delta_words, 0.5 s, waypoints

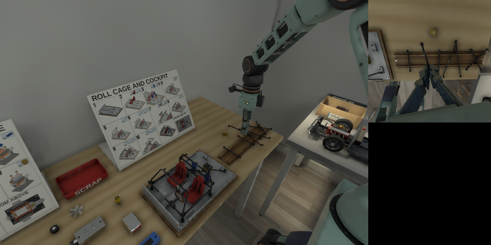R 281 498 651, 8 100 -4, 51 0 86, 3. Base. Camera 596, 2 59 81, 100 -4 0

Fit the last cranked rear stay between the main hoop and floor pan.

R left 49 up 29 near 32 tipaway 3 ccw 19 tipleft 8 close 3
